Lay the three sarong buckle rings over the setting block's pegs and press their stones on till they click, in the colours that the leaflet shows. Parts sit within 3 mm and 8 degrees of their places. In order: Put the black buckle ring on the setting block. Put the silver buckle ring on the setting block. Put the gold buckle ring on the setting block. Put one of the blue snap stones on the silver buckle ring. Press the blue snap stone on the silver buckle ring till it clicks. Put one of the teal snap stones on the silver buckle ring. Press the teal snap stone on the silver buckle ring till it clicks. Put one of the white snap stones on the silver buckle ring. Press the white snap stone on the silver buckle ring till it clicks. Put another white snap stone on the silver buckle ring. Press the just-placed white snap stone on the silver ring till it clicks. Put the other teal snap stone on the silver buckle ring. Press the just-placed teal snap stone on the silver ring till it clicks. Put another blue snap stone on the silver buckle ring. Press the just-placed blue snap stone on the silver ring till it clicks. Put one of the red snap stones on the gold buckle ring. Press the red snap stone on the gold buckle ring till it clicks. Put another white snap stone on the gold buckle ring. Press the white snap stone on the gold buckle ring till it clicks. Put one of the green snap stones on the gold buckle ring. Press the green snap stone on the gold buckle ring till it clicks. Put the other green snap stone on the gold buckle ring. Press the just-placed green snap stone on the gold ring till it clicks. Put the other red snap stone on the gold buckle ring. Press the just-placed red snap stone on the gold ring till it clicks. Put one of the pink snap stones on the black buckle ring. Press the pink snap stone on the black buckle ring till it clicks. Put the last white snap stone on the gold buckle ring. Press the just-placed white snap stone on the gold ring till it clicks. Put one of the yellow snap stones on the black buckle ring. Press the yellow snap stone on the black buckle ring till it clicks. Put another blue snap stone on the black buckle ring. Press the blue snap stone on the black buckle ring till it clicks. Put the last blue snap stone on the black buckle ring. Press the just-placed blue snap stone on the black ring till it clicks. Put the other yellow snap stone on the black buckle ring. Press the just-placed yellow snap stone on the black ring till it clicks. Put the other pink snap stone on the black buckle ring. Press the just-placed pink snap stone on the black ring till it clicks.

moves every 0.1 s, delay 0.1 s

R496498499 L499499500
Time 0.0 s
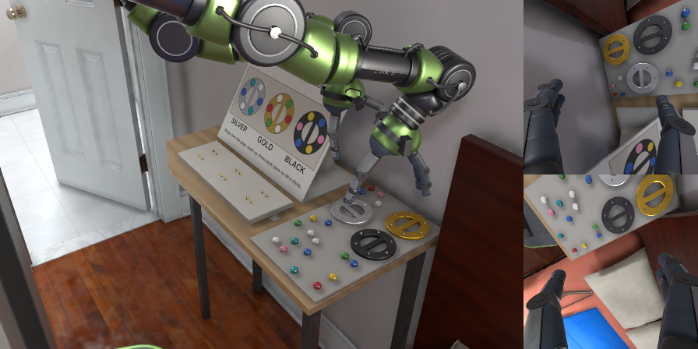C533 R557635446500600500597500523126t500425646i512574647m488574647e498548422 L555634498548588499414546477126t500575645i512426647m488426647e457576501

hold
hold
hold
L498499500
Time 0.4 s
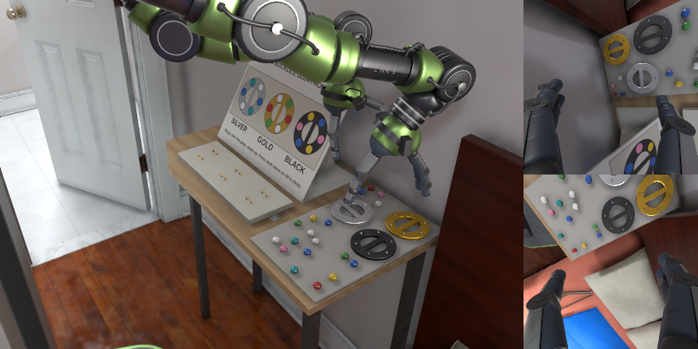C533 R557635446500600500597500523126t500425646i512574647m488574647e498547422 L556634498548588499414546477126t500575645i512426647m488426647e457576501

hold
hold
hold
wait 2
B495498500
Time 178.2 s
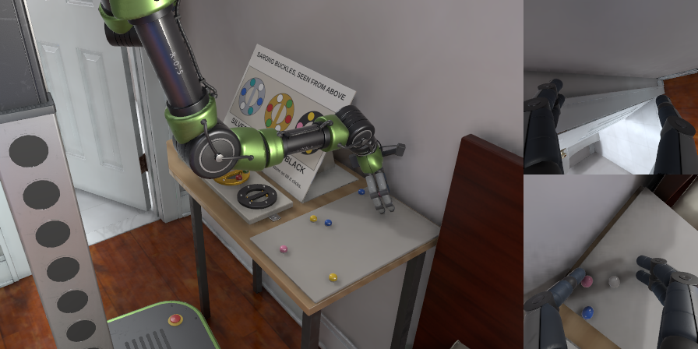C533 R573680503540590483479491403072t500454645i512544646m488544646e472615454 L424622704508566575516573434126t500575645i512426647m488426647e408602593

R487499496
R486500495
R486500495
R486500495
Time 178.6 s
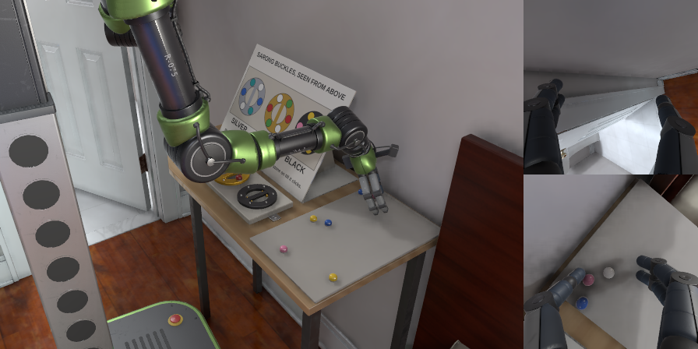C533 R569680502540590483479491403072t500454645i512544646m488544646e469616452 L424622704508566575516573434126t500575645i512426647m488426647e408602593

R487499496
R491496497
R496492498t500504495i500496494m500496494
R499489499t500513484i500488484m500488484
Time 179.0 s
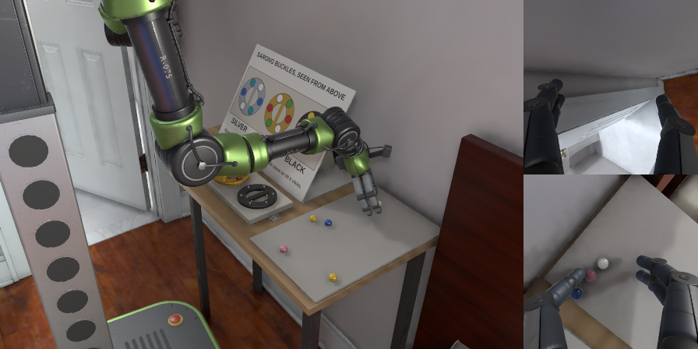C533 R566679501540590483479491403070t500455645i512543645m488543645e466616450 L424622704508566575516573434126t500575645i512426647m488426647e408602593

R500487500500501501500i500488485m500488485
R501486502502503504500t500511489i500490490m500490490
R501488504504505509500t500511496i500490497m500490497
R501490506506508513500t500510499i500489499m500489499
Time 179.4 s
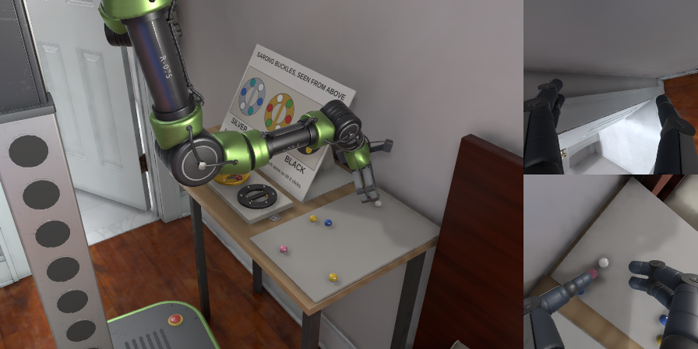C533 R566675502536592484477492403041t500470630i512528631m488528631e467616451 L424622704508566575516573434126t500575645i512426647m488426647e408602593

R501494508507509515500t500501499i500499499m500499499
R502496509509510516500t500503499i500498499m500498499
R501498508510511516500t500501500m500500501
R501499508511511516500t500504499i500497500m500497500
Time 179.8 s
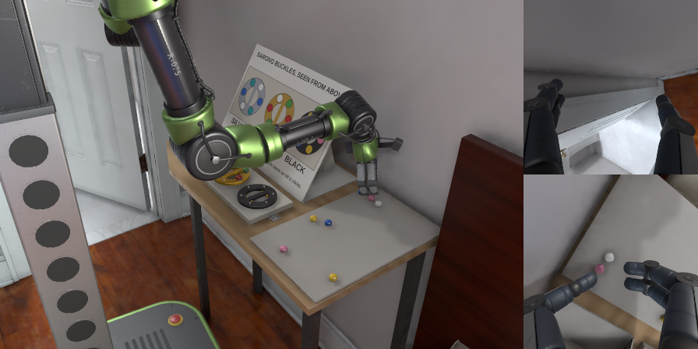C533 R566674505518598489468496405031t500476629i512524630m488523630e474614454 L424622704508566575516573434126t500575645i512426647m488426647e408602593

R501500508511511516500
R500502510509509513500
R500504511507507509500t500499501i500500501
R500510511t500501500i500499500m500499500
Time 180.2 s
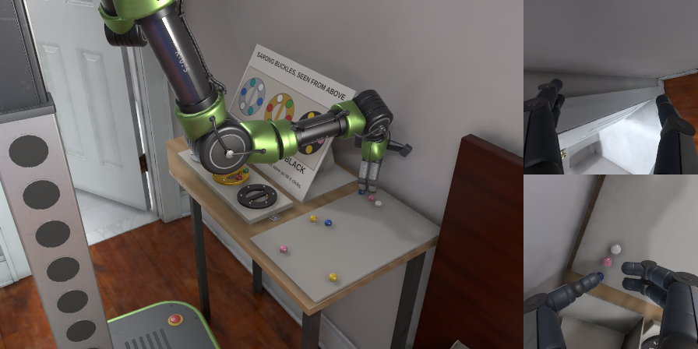C533 R566674509502600499458500409027t500478628i512522630m488521630e480613456 L424622704508566575516573434126t500575645i512426647m488426647e408602593

R500514508t500502501i500497500m500498500
R499514505t500501500i500499500m500499500
R499511502t500501500i500498500m500499500
R499507500500500500500
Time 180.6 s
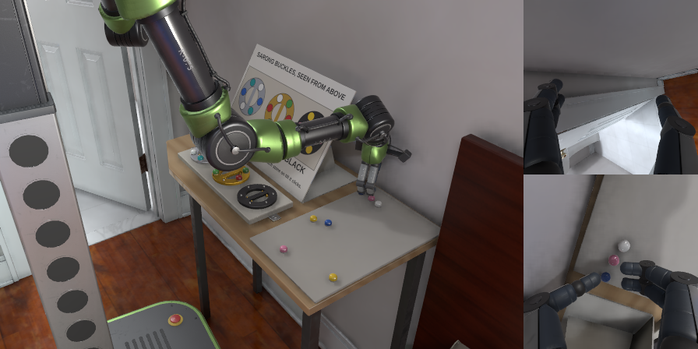C533 R566679512500600500457500410024t500479629i512520630m488520630e481612457 L424622704508566575516573434126t500575645i512426647m488426647e408602593

R500505499t500502500m500499500
Rt500501500m500500501
Rt500501500i500499500m500499500
Ri500500501m500499500
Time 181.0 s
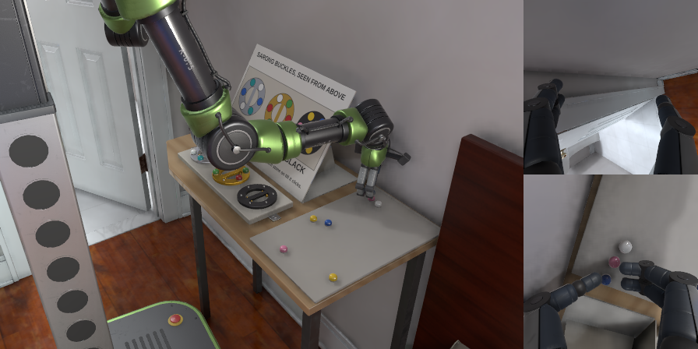C533 R566680512500600500457500410022t500480630i512519631m488519630e481612457 L424622704508566575516573434126t500575645i512426647m488426647e408602593

Rt500500501i500500501m500499500
Ri500501500
Ri500500499
R499498498499499499500t500491500i500509499m500509500
R499495495496498497500i500509500
R498493493494497496500
R498495491493497495500
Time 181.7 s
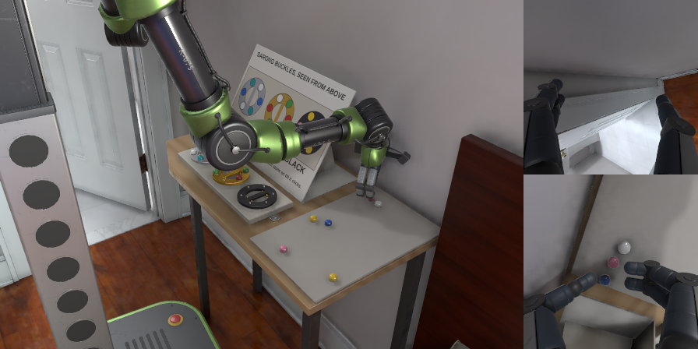C533 R566679511503600497458498409038t500472630i512527631m488527630e480612457 L424622704508566575516573434126t500575645i512426647m488426647e408602593

R498497491
R499499492497499498500
hold
hold
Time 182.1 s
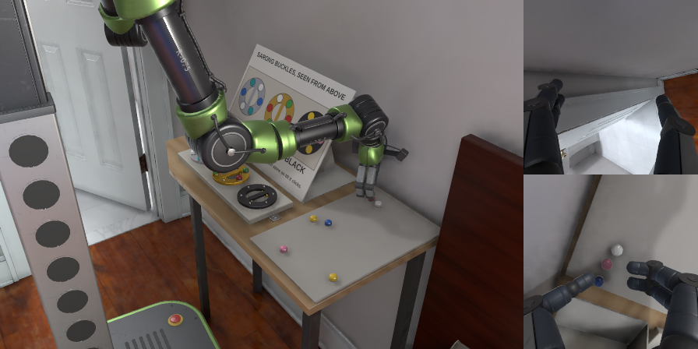C533 R565678508506600492460495409040t500471630i512528631m488528630e479613456 L424622704508566575516573434126t500575645i512426647m488426647e408602593

hold
hold
R503500495500495500500
R506500492500491500500
R508500490500490500500
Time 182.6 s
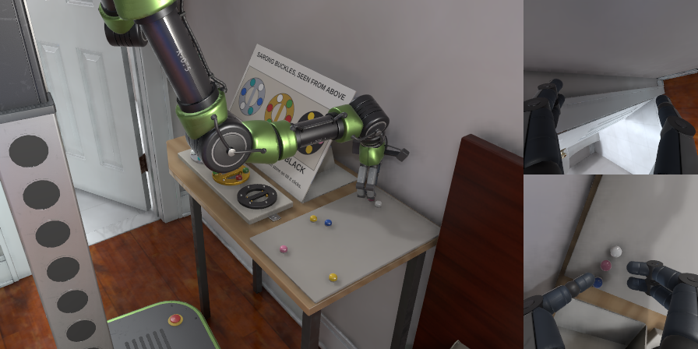C533 R566679507506599492463495407040t500471630i512528631m488528630e480612456 L424622704508566575516573434126t500575645i512426647m488426647e408602593

R508499491500491500500
R506499492
hold
hold
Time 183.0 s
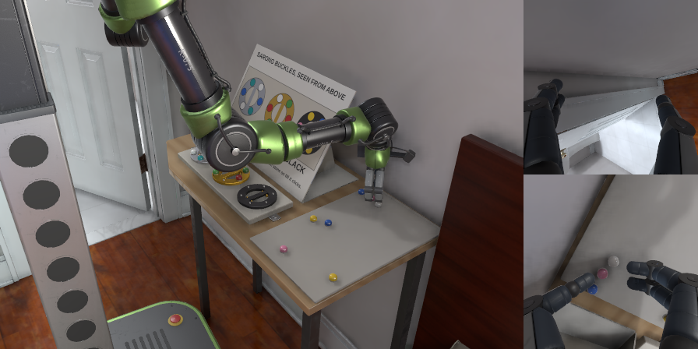C533 R569679505507599492471495405040t500471630i512528631m488528630e482612456 L424622704508566575516573434126t500575645i512426647m488426647e408602593

hold
hold
R500506499
R500512499
R500516498
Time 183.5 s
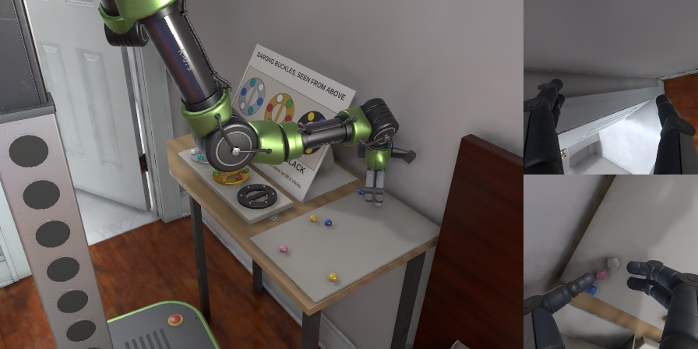C533 R569681505507599492471495405040t500471630i512528631m488528630e482612456 L424622704508566575516573434126t500575645i512426647m488426647e408602593

R499515498
R499511498
R497507497
R495503496
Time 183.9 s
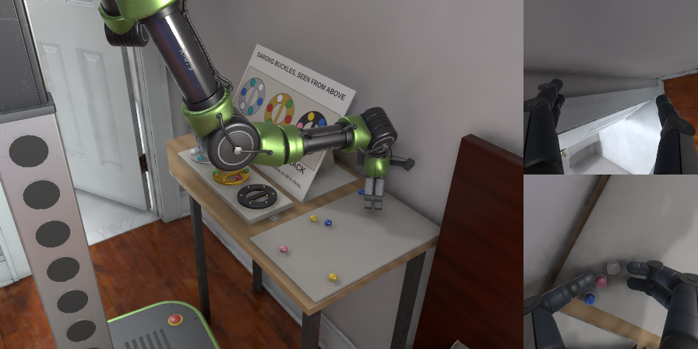C533 R569684505507599492471495405040t500471630i512528631m488528630e482612456 L424622704508566575516573434126t500575645i512426647m488426647e408602593

R492501494
R490499493
R491498493
R493496494
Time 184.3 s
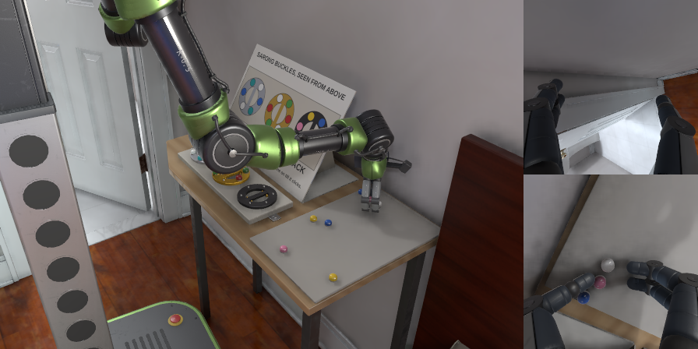C533 R566684503507599492471495405040t500471630i512528631m488528630e479613455 L424622704508566575516573434126t500575645i512426647m488426647e408602593

R497493497t500504500i500496500m500496500
R500490498501502501500t500505500i500495500m500495500
R500488500502505502500t500505500i500495500
R500486502504509503500t500505500i500495500m500495500
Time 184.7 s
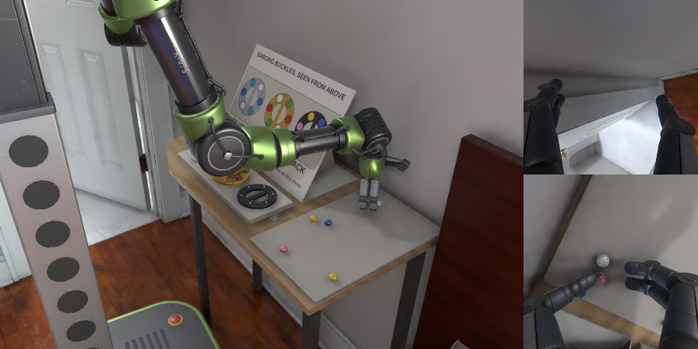C533 R565682502506600493469495405031t500475629i512524631m488524630e478613454 L424622704508566575516573434126t500575645i512426647m488426647e408602593

R499486506505511503500t500505500i500495500m500495500
R498490511505512504500t500502499i500499500m500499500
R498496515505512504500t500502500i500498500m500498500
R498501513t500502500
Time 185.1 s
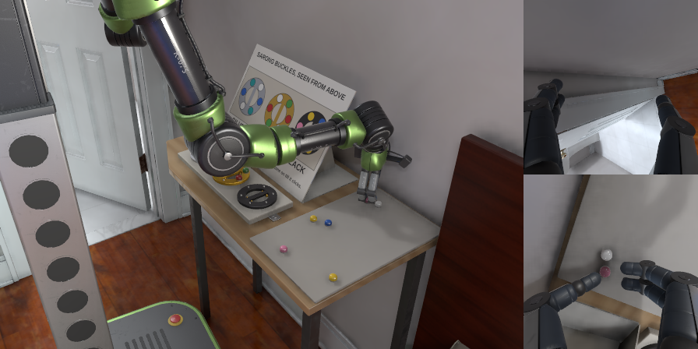C533 R565679506501600498457499410024t500479629i512521631m488521630e479613455 L424622704508566575516573434126t500575645i512426647m488426647e408602593

R499504507t500501500
R499504502t500502499i500498499
R499503500t500499500i500499500
R499501499501500500500
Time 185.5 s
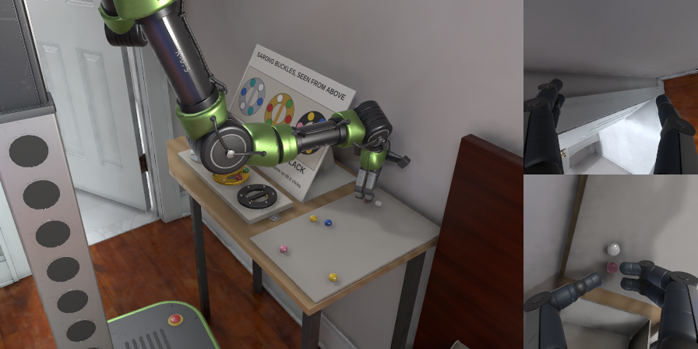C533 R565680508500600499454499411021t500481629i512519630m488519630e479613455 L424622704508566575516573434126t500575645i512426647m488426647e408602593

Rt500499501
hold
R500500499
hold
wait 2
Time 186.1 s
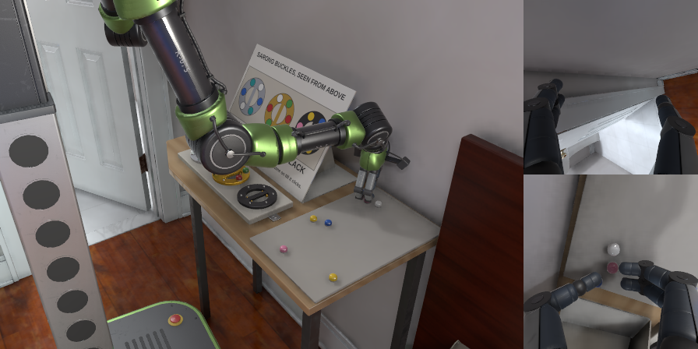C533 R565680508500600500454500411022t500480630i512519630m488519630e479613455 L424622704508566575516573434126t500575645i512426647m488426647e408602593

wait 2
R499504499
R498508499
R498512499
R499512499t500504500i500496500m500496500
R500510499t500505500i500495500m500495500
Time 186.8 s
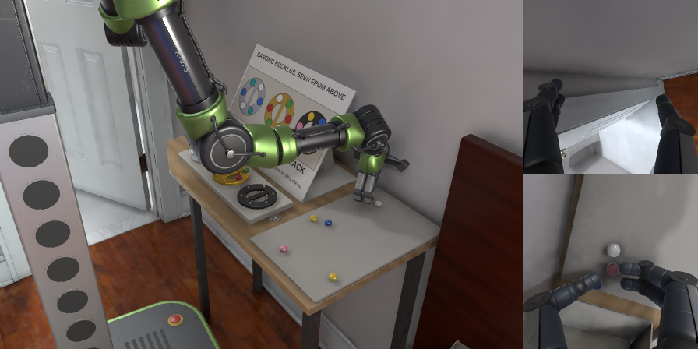C533 R564683508500600500454500411022t500480630i512519630m488519630e479613455 L424622704508566575516573434126t500575645i512426647m488426647e408602593

R500508499t500505500i500495500
Rt500505500i500495500m500495500
Rt500505500i500495500m500495500
R499501498t500505500i500495500m500495500
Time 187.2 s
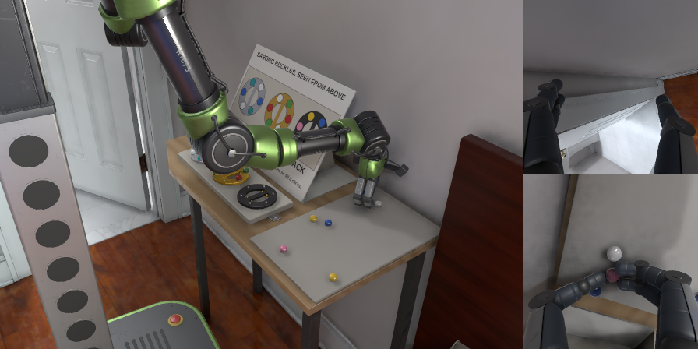C533 R564685508500600500454500411010t500486630i512513631m488514630e480613455 L424622704508566575516573434126t500575645i512426647m488426647e408602593

R499501498t500501499i500499500m500500499
Rt500502498i500499499m500499499
hold
hold
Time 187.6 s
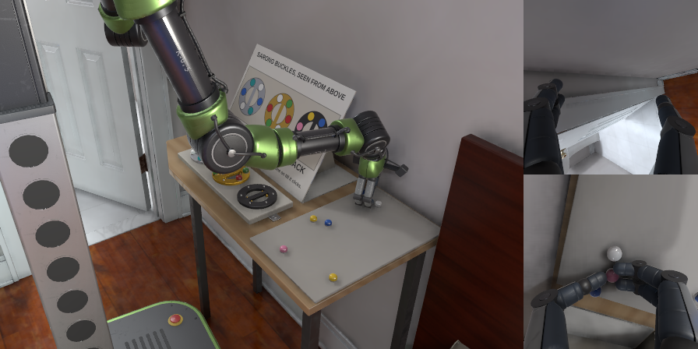C533 R564685508500600500454500411009t500486629i512512631m488513630e480613455 L424622704508566575516573434126t500575645i512426647m488426647e408602593

hold
R499494498
R498487498
R493476494500497500500
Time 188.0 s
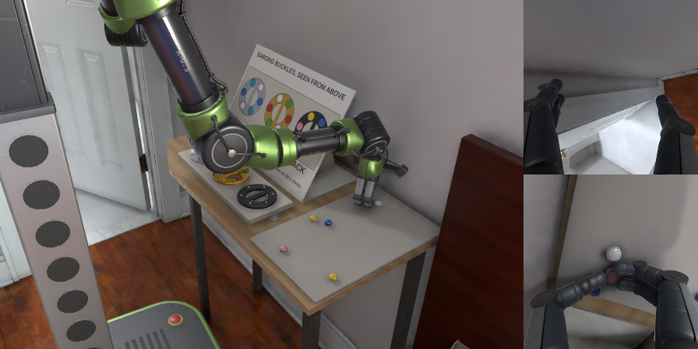C533 R564684508500600500454500411009t500487629i512512631m488513630e479613455 L424622704508566575516573434126t500575645i512426647m488426647e408602593

R486470490500492500500
R476471482500486500500
R467477476500481500500
R461485472500478500500
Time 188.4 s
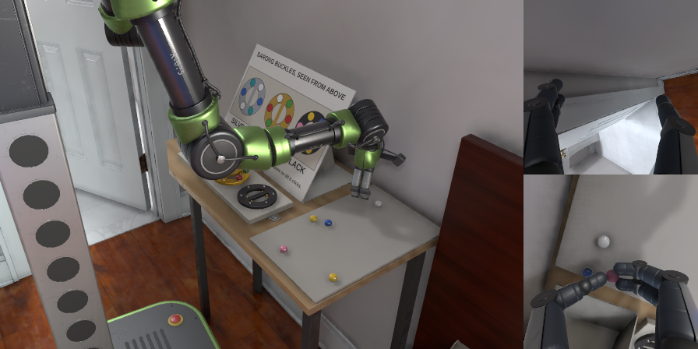C533 R558675503500600500465500406009t500487629i512512631m488513630e473615451 L424622704508566575516573434126t500575645i512426647m488426647e408602593

R459491470500477500500
R458495470500476500500
R458498470500476501500
R457499472500476501500
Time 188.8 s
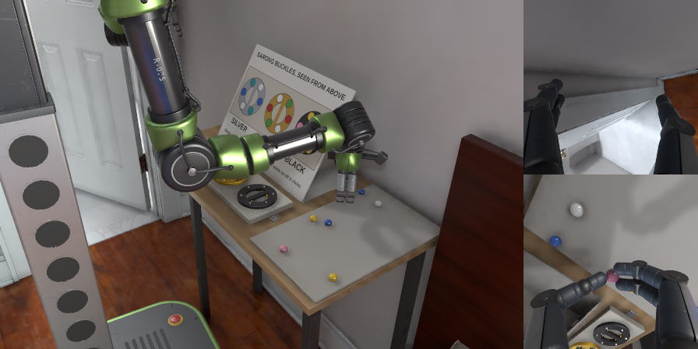C533 R544673494501600500491500400009t500487629i512512631m488513630e461617446 L424622704508566575516573434126t500575645i512426647m488426647e408602593

R456500475500476501500
R454500482500476501500
R452500488500476501500
R451500498500477500500
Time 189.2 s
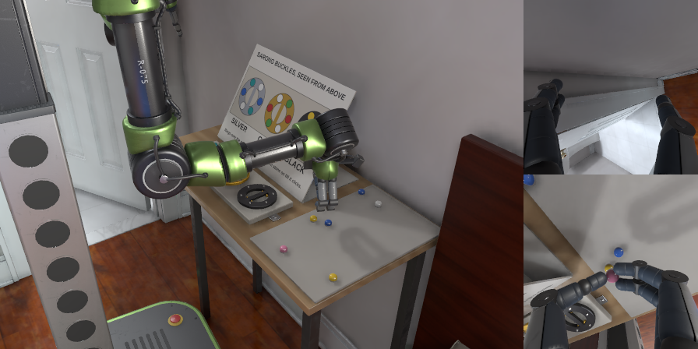C533 R527673487500600500522500402009t500487629i512512631m488513630e451617442 L424622704508566575516573434126t500575645i512426647m488426647e408602593

R451500507500477500500
R454500517500476500500
R458500524500476501500
R461500530500476501500
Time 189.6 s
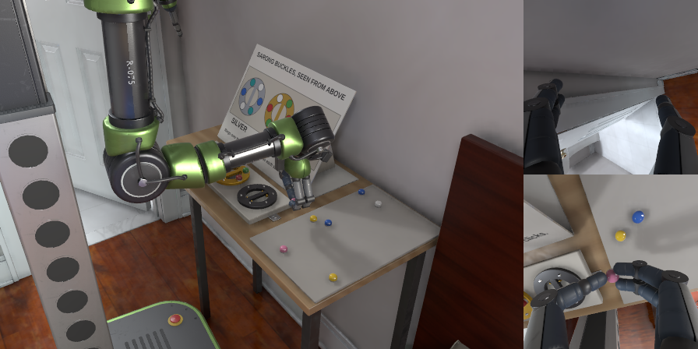C533 R514673492501600500544500410009t500487629i512512631m488513630e444617438 L424622704508566575516573434126t500575645i512426647m488426647e408602593

R464500534500476501500
R465500536500476501500
R466500536500477501500
R466500536500480501500
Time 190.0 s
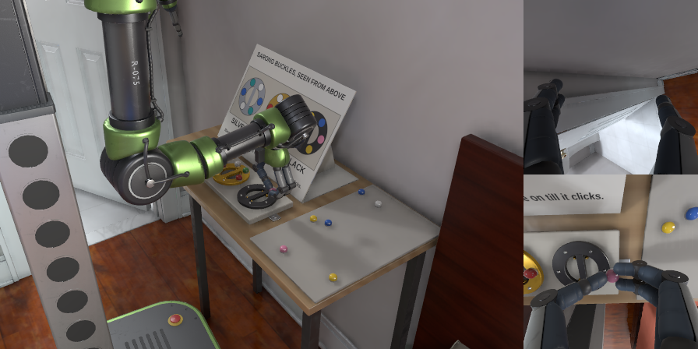C533 R502673503500600499567499426009t500487629i512512631m488513630e446617437 L424622704508566575516573434126t500575645i512426647m488426647e408602593

R467500535501484500500
R470501532501490500500
R475502527
R483504517
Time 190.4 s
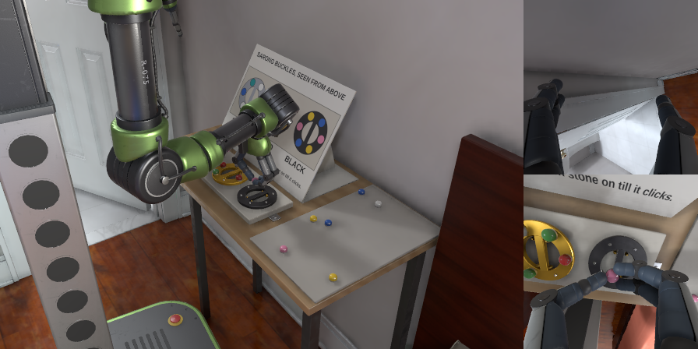C533 R492674514501600499577499436009t500487629i512512631m488513630e449617438 L424622704508566575516573434126t500575645i512426647m488426647e408602593

R491505509501500501500
R496505502
R499504500
hold
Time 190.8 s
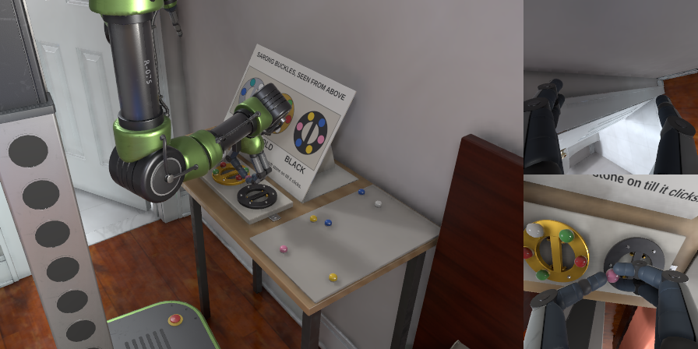C533 R490675517500600500577500436009t500487629i512512631m488513630e449617438 L424622704508566575516573434126t500575645i512426647m488426647e408602593

R500502499
hold
hold
hold
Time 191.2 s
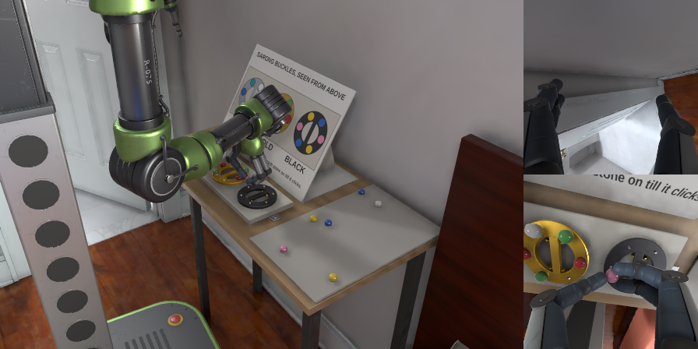C533 R490676517500600500577500436009t500487629i512512631m488513630e449617438 L424622704508566575516573434126t500575645i512426647m488426647e408602593

R499504500
R498508501t500501500i500498498
R498511501
R499511500
R499509499
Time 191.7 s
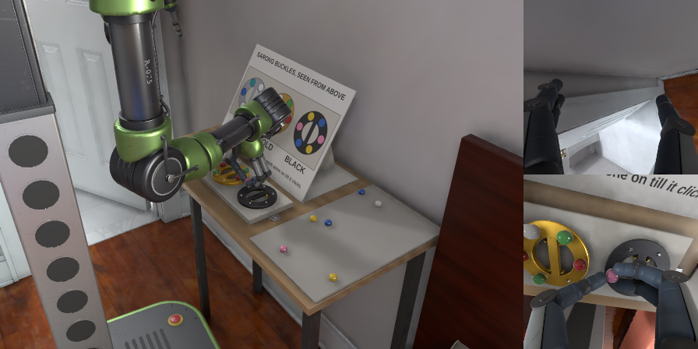C533 R490678517500600500577500436009t500486630i512512630m488513630e450617439 L424622704508566575516573434126t500575645i512426647m488426647e408602593

R499507498
hold
R500502498i500499499
Rt500501500i500499500m500499500
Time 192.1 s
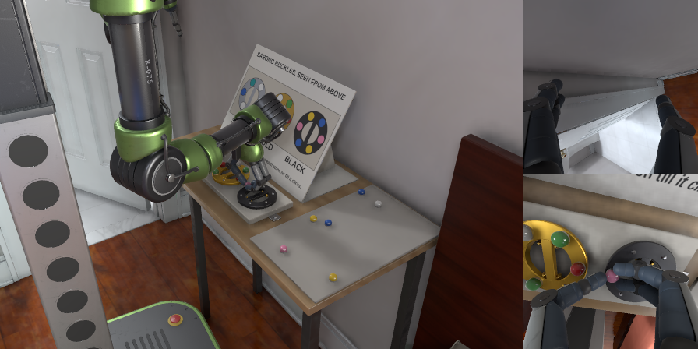C533 R490681517500600500577500436009t500486630i512512630m488513630e450617439 L424622704508566575516573434126t500575645i512426647m488426647e408602593

Rt500499500i500501500m500501500
Rt500498500i500502500m500503500
Rt500497500i500503500
hold
